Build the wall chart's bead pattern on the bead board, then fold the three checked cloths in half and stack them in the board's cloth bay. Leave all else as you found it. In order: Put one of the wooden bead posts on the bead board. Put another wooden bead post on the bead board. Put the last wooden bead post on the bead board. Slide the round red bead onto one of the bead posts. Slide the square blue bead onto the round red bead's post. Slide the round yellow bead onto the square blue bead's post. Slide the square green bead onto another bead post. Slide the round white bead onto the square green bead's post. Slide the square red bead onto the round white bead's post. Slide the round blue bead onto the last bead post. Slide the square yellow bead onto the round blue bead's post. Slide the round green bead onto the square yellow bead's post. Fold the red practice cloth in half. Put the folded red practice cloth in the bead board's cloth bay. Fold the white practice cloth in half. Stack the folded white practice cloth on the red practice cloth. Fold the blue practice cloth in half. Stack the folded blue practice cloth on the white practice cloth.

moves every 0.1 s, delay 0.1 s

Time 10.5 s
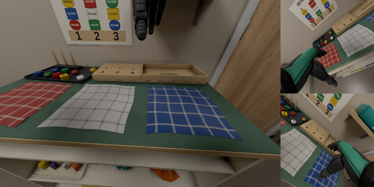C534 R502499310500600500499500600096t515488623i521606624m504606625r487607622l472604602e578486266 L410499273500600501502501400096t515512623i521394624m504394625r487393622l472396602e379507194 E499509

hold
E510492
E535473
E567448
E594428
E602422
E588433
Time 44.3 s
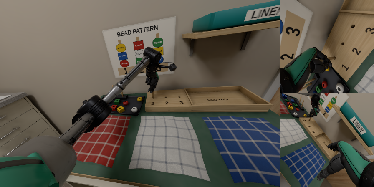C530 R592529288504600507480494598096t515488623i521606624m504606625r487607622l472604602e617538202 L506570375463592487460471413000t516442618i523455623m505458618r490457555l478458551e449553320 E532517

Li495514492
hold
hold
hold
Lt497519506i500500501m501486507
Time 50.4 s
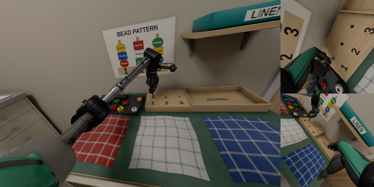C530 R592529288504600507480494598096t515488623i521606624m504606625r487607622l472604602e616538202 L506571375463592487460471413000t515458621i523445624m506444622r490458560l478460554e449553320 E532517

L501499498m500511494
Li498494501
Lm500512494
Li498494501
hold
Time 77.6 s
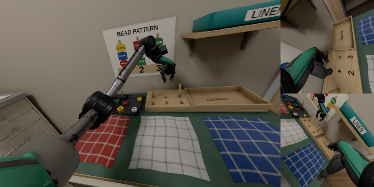C530 R592529288504600507480494598096t515488623i521606624m504606625r487607622l472604602e617538202 L530553375500600501409501459014t515473625i515433626m506456574r490460566l479461560e456549320 E532517

L461498507499488501500
L462499509500486501500
L464500510500485500500
L465501511500484500500
L465500511500484500500e476499497
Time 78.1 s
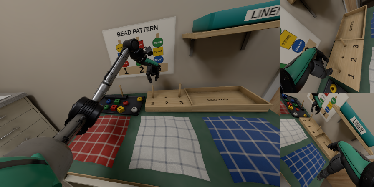C530 R592529288504600507480494598096t515488623i521606624m504606625r487607622l472604602e617538202 L510553379501600500421501439014t515473625i515433626m506456574r490460566l479461560e441553319 E532517

L465500511500483501500
L465499511499483500500
L465500511499484500500
L465500511500484500500
L465500511500484501500
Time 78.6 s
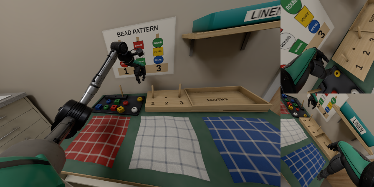C530 R592529288504600507480494598096t515488623i521606624m504606625r487607622l472604602e617538202 L492553385501600500442500419014t515473625i515433626m506456574r490460566l479461560e430553317 E532517

L465500511500484501500
L464500511500483501500
L465500511500483500500
L465501512500484500500
L465503513500485501500
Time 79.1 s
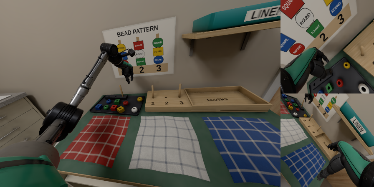C530 R592529288504600507480494598096t515488623i521606624m504606625r487607622l472604602e617538202 L474553390501600500468500405014t515473625i515433626m506456574r490460566l479461560e422553314 E532517

L466505516500487501500
L468506518500489500500
L472507518500491500500
L477507515501493501500
L483505512501495501500
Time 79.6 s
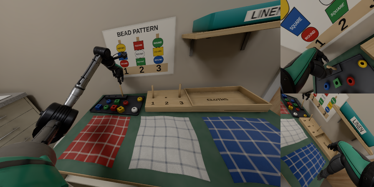C530 R592529288504600507480494598096t515488623i521606624m504606625r487607622l472604602e617538202 L458557399501600499488499401014t515473625i515433626m506456574r490460566l479461560e418552313 E532517

L488503508500497500500
L494501504500498500500
hold
hold
L499502500
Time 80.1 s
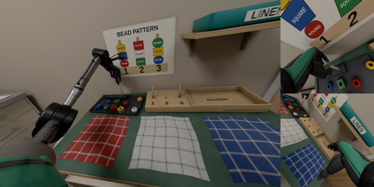C530 R592529288504600507480494598096t515488623i521606624m504606625r487607622l472604602e617538202 L454558402500600500492500400014t515473625i515433626m506456574r490460566l479461560e418552313 E532517

L497505501
L497510501
L497514501
L498516500e492503496
L499516500
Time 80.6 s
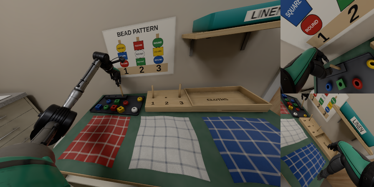C530 R592529288504600507480494598096t515488623i521606624m504606625r487607622l472604602e617538202 L453562402500600500492500400014t515473625i515433626m506456574r490460566l479461560e417553312 E532517

L500512500
L501508500
L500504499
hold
hold
